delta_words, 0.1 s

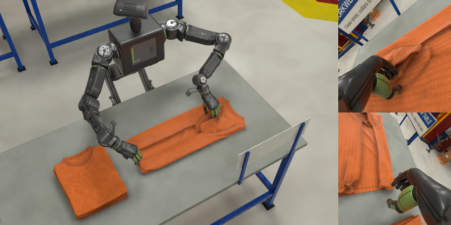R -210 1625 1060, 1 100 0, 100 -1 -9, 36, tips 15 21 124, 21 72 125, 4 72 125, -13 73 122, -27 75 109. L 213 1700 1404, 2 100 -3, -64 4 77, 30, tips 15 -25 124, 21 -69 125, 4 -70 125, -12 -68 122, -28 -70 109. Base. Camera 1721, -1 77 64, 100 1 0

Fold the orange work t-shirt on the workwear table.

R right 0 open 1t500500500i500500500m500500500r500500500l500500500 L down 1 near 1 tipaway 0 close 18t501485496i500507499m500504499r500503500l500503500 B500500500
